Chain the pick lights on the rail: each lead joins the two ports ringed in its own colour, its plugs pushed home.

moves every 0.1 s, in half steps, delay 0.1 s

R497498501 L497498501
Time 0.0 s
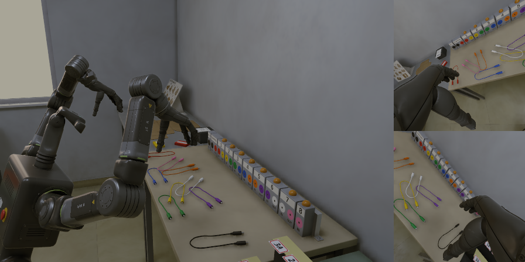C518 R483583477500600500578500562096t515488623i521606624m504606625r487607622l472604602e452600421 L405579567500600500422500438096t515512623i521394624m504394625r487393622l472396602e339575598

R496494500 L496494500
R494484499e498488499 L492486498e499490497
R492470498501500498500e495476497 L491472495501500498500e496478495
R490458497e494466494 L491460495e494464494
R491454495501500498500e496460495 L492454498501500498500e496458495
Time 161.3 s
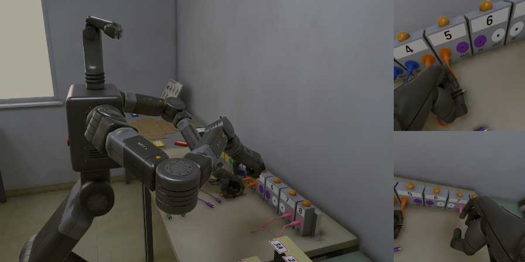C518 R544614485501595531600500498012t517528606i518566608m506543574r490540566l479539559e490578397 L540663532516594468409501458007t517467606i518435607m506457574r490459566l479461559e471584597

Li501507498m500500497r500500497
Lt500496499i501506499m500500497r500500497l501499497
Lm500500497r500500497
Lt500496499i501506498m500500497r500500497l500500498
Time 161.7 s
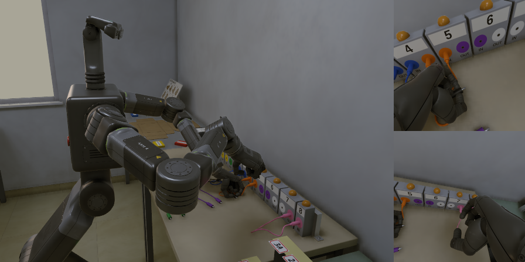C518 R544614486500595531600500498012t517528606i518566608m506543574r490540566l479539559e490578397 L540664532516594468409501458001t518464604i518440606m506456569r490459562l479461556e471584597

Li501507498m500500497r500500497l500500498
Lt500496499m500500497l500500498
Lm500500497r500499498l500499498
Li501507497m500499498
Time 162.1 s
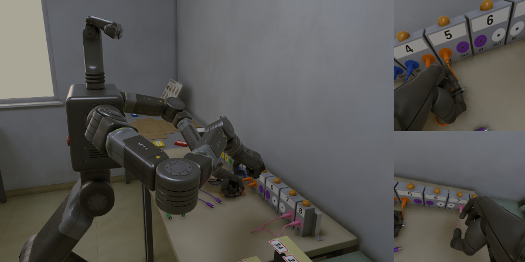C518 R544614486501595531600500498012t517528606i518566608m506543574r490540566l479539559e490577397 L540664532516593468409501458000t518463604i519440607m506456566r490460558l479460553e471584597

L494502494t500496498i501508497m500499498r499499498l500499499
L497496489m500499499r499499499l500499499
L503492479
L509492470t501495498r500498499
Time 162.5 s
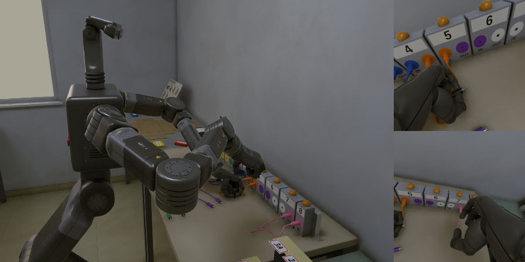C518 R544614486501595531600500498012t517528606i518566608m506543574r490540566l479539559e490578397 L540663532515593468409501458000t518463604i518440607m506455563r490458557l478459551e471584596

L510494464
L510498460e515502460
L510502460e515502460
L510506471
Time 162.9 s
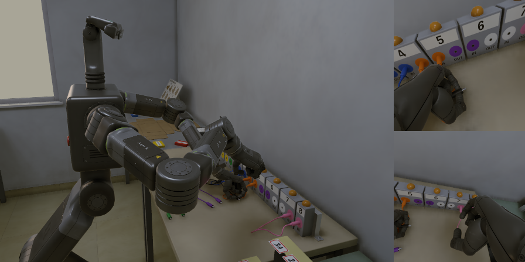C518 R544614486501595531600500498012t517528606i518566608m506543574r490540566l479539559e490577397 L542662526515593468409500458000t518463605i518441607m506455563r490457556l478458551e473584591

L507504485t501496499i501505498
Lt500499500i500503499
Lt500498500m500500501r500500501
Lt501496499i501505498
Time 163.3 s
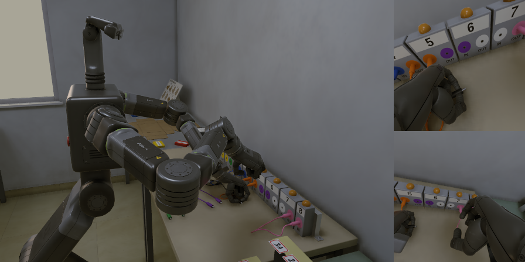C518 R544614485501595531600500498012t517528606i518566608m506543574r490540566l479539559e490578397 L544663522515594468409500458001t518464605i518441607m506455563r490457556l478458551e475585587

Lt501495498r499500500
Lt501494498m500500499r500500499
Lt500497499i500503499
Lt500501500i499500500m500500501r501500500
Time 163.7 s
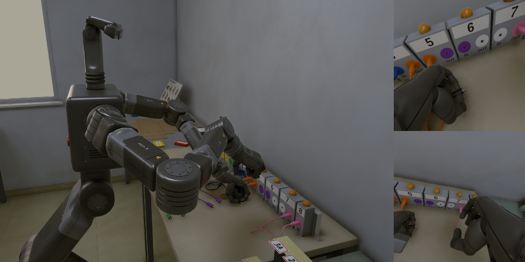C518 R544614485501595531600500498012t517528606i518566608m506543574r490540566l479539559e490578397 L544663522515594468409500458001t518464605i518441607m506455563r490457556l478458551e475585587

Li500499500m500500501
Lt500502500i500498500
Lt500503501i500497500
Lt500504501i500496500r499500500
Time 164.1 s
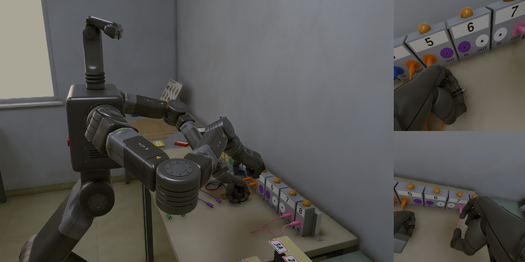C518 R544614485500595531600500498012t517528606i518566608m506543574r490540566l479539559e490578397 L544663522515594468409500458003t518466605i518440607m506455564r491457556l478458551e475585587

Lt500506502i499494500m500501504r500502503l500502502
Lt500507502m500500506r500503504l500502505
Lt499506501m500500506r500502506l501502505
Lm500500506r500501505l500500502
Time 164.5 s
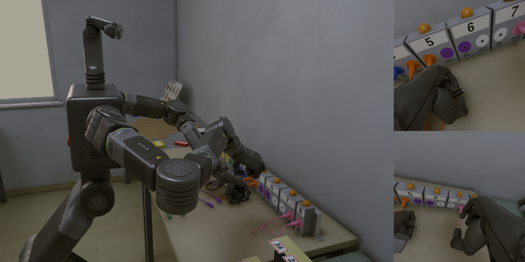C518 R544614486501595531600500498012t517528606i518566608m506543574r490540566l479539559e490578397 L544663522515594468409500458011t518471606i518434607m506456568r491459559l478460553e475585587

L497498501t499503500i500501500m500501504r500500504l500500502
L497494501
L492480505m500500502r500500502l501501503
L488460512t500499500l501500502
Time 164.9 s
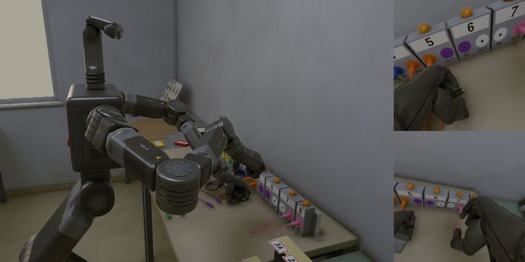C518 R544614485500595531600500498012t517528606i518566608m506543574r490540566l479539559e490578397 L544663522514594468409500458015t517475606i517434607m506457573r491460564l478461557e475585587

L477448523t500497500
L465454535l500500501e488466547
L467468532e488474539
L481484519e495484520
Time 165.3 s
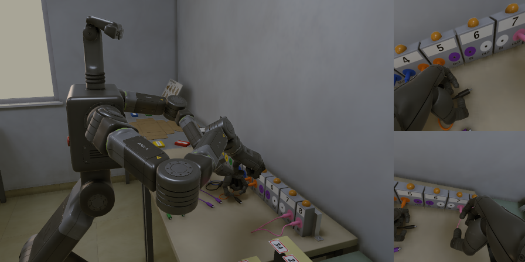C518 R544614485501595532600500498012t517528606i518566608m506543574r490540566l479539559e490578397 L540656525515594468409500458013t517473606i517434607m506456574r491460566l479461559e473580594

hold
hold
hold
L504518500505494503500t500498500i500503500
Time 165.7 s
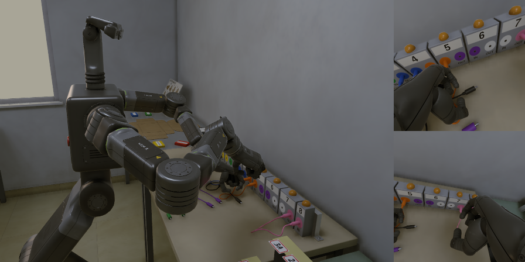C518 R544614485500595531600500498012t517528606i518566608m506543574r490540566l479539559e490578397 L538654528515594468409500458012t517472606i517434607m506456575r491460566l479461559e473578596

L510538499509490505500t500499500i500501500
L513548498510488506500t501497499i501503499m500500498r499500499l500499499
L511540497510490503500t500497500i500502500m499500500r499500500l500499500
L505528499t500498499m500500499
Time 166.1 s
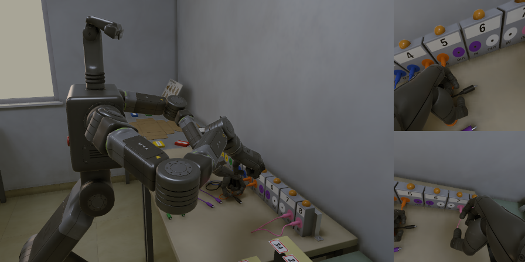C518 R544614486501595531600500498012t517528606i518566608m506543574r490540566l479539559e490578397 L540660528513595473411499454010t517471606i518436607m506456574r490460566l479461559e474581591

L502518501t500500501m500500501r500500501l500500501e503508483
L498508503t501500500i500501500
Lt501497499i501504499m500500498r500500498l501500498
Lt500493498i501507497m500500497r500500497
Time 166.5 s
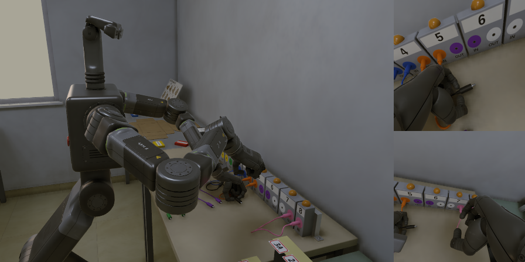C518 R544614486501595531600500498012t517528606i518566608m506543574r490540566l479539559e490577397 L541664527514596476412500452007t518469606i518438607m506457574r490460566l478461560e475583588

Lt500493498m500500497r500500497l501500497
Lt500496500i501503500m500500497r500500497l501500497
Lt500500501i500501501m500500497r500500497
Lt500499500i500502500m500500497r500500497l500500498
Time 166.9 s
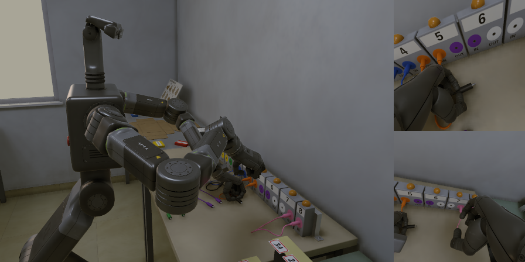C518 R544614486500595531600500498012t517528606i518566608m506543574r490540566l479539559e490577397 L541664527514596476412500452000t518463604i519443605m506457570r490460563l479460556e475583588

Lt500495498i501506498m500500497r500500497l500500498
Lt500493498i501507498m500500497l500500498
Lm500500497r500499497l500499498
L497494501t500493498i501506498m500500497l500499498
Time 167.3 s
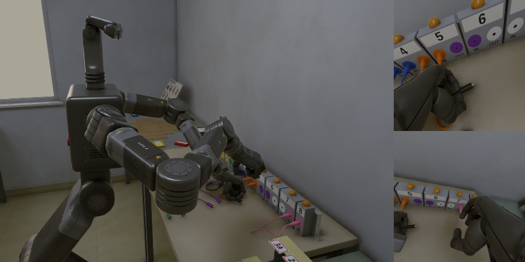C518 R544614485501595531600500498012t517528606i518566608m506543574r490540566l479539559e490577397 L541664527514596476412500452000t518463604i519445606m506456566r490460559l479460554e475583588

L497480501t500492497m500499498
L496456502t500493497r500499499l500499499
L496428507500498500500t500496499i500504499m500499499l500499499e503454518
L488404516499494502500t501497499i500503499r500498499e501436529
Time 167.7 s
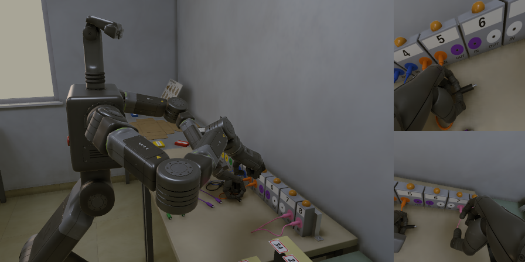C518 R544614485500595531600500498012t517528606i518566608m506543574r490540566l479539559e490577397 L541661527513596476412500452000t517462605i520445607m506456563r490459557l478459552e475581589

L478386529498486503500e495426539
L468376542497480505500t501496498i501504498m500500501e487422548
L464372548497476505500t501495498i501505498e482422545
L461374549498474508500t501494497i501506497e479426543
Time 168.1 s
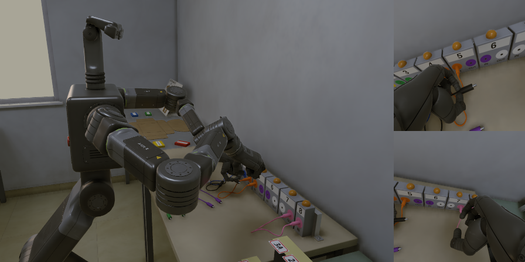C518 R544614485500595532600500498012t517528606i518566608m506543574r490540566l479539559e490578397 L538641532514596476417498445000t517462606i519445607m506455563r490457556l478458551e474568596

L463372550495472509500t501493496i501507496m500500499e476424537
L461376549495470509500t501492496i501508496
L463372550495468509500t501491495
L460374551495466509500i501508496
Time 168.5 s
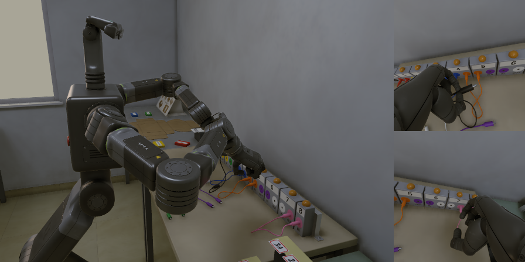C518 R544614486501595532600500498012t517528606i518566608m506543574r490540566l479539559e490577397 L531617542514596476428493431000t517462606i519445607m506455563r490457556l478458551e469554605

L462374552492464509500e468436523
L460378555492462509500e463434522
L457380560492460509500e460440525
L447396569490460508500e452452534
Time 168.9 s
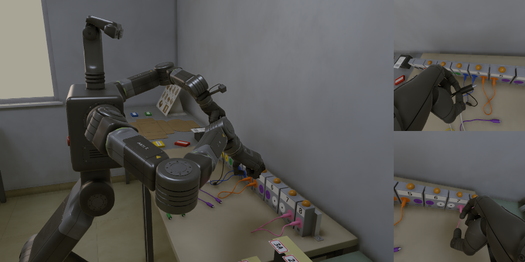C518 R544614486500595531600500498012t517528606i518566608m506543574r490540566l479539559e490578397 L524593551515596475447486416000t517462606i519446607m506455562r490457556l478458551e462542610

L434430586489458507500e437464551
L422466603489456507500e420470564
L417496611490458505500e412492573
L416516613490460505500e409512574
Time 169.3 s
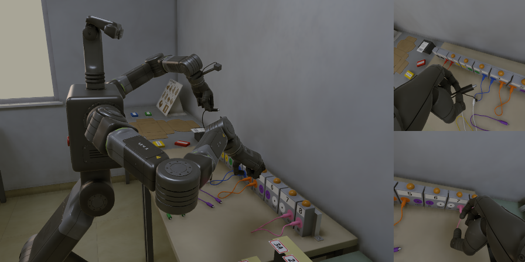C518 R544614485501595532600500498012t517528606i518566608m506543574r490540566l479539559e490577397 L512578566518594473472478406000t517462605i519445607m506455562r490457556l478458551e450534619

L415530610490462505500e406532574
L418542605491464504500e404540566
L421556597491466504500e403550561
L427570591492468502500e404556552
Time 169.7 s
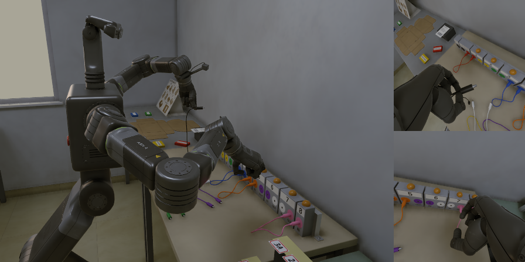C518 R544614486501595531600500498012t517528606i518566608m506543574r490540566l479539559e490577397 L496583588523593471498471404000t517462605i519445607m506455562r490457556l478458551e431538633

L431580587492468502500e404556543
L440588588492470502500t501494497i501505497
L449590589493474500500t501496499i501503499
L461592593495478501500
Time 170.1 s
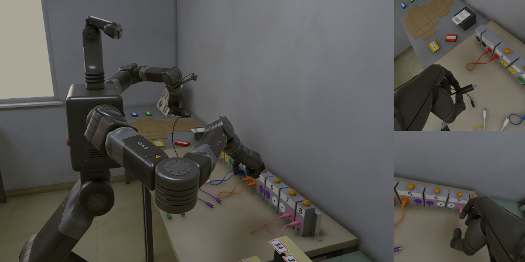C518 R544614486501595531600500498012t517528606i518566608m506543574r490540566l479539559e490577397 L483598605528591471518465408000t517462606i519445607m506455562r490457556l478458551e412549642

L475590597497482501500t501495498i501505498
L491590600497488501500t501493497i500506497
L508590600t501492496i501507496
L523590598i502508496
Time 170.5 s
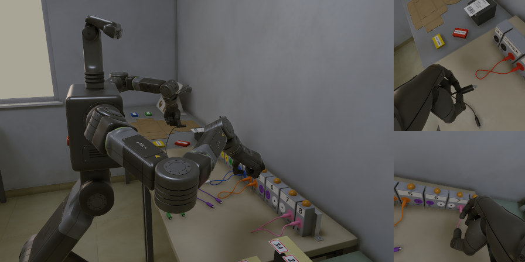C518 R543614486501595531600500498012t517528606i518566608m506543574r490540566l479539559e490577397 L478616623531591471529462412000t517462606i519445608m506455562r490457556l478458551e398559645

L538590593t502491495i502509495
L555590584t502490495
L567590575
L575584561
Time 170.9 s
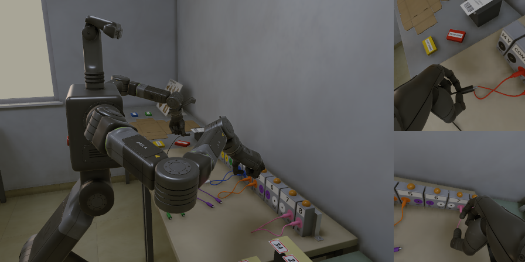C518 R543614486501595531600500498012t517528606i518566608m506543574r490540566l479539559e490577397 L484635642531591471530462413000t517461606i520445608m506455562r490457556l478458551e401563645

L574576547
L569562529e582520484
L555544517
L539526505
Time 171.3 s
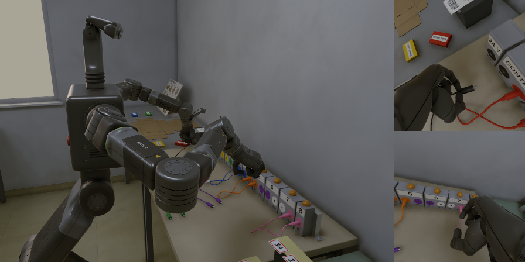C518 R544614486501595531600500498012t517528606i518566608m506543574r490540566l479539559e490577397 L497650652531591471530462413000t517461606i520445608m506455562r490457556l478458551e416568643

L519512500
Lt501493497i500506497
L501496498501498498500t501496498i500504498
hold
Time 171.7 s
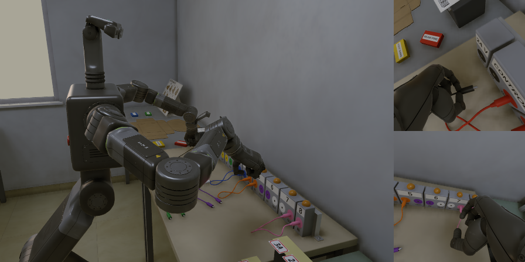C518 R544614486501595531600500498012t517528606i518566608m506543574r490540566l479539559e490577397 L502654653531591471530462412000t517461606i520445608m506455562r490457556l478458551e422570641

Lm500500501
hold
hold
hold
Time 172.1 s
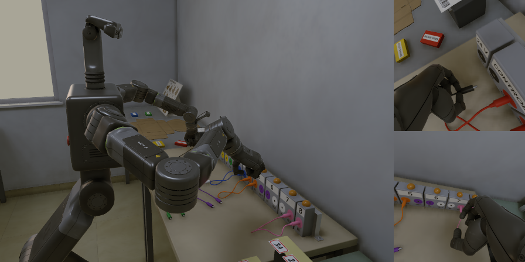C518 R544614486501595531600500498012t517528606i518566608m506543574r490540566l479539559e490577397 L502654653532591472530462413000t517462606i519445608m506455563r490457556l478458551e422570641

L499498497
hold
hold
hold
L516492505499486506500
